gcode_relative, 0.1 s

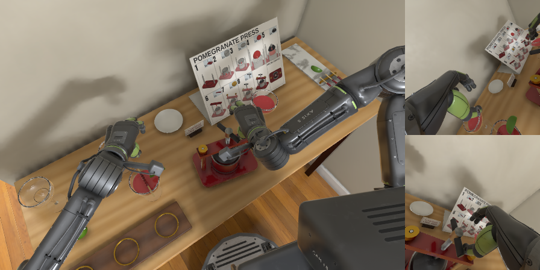R 461 -36 254, 40 -4 -92, 91 -10 40, 59, tips 14 11 124, 23 85 125, 7 85 125, -10 40 66, -21 39 59. L 471 261 309, 30 -10 -95, -89 32 -31, 44, tips 15 -18 124, 24 -77 125, 7 -76 125, -10 -40 66, -21 -40 59. Base. Camera 96 190 915, 48 -15 -87, -33 -94 -2

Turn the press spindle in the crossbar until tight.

T1 G91 G1 X-1.6 Y10.0 Z-0.1 A0.0 B0.0 C0.0 S62.6
T1 M100 (thumb) -0.9 -1.6 0.2
T2 G91 G1 X0.2 Y1.3 Z-0.4
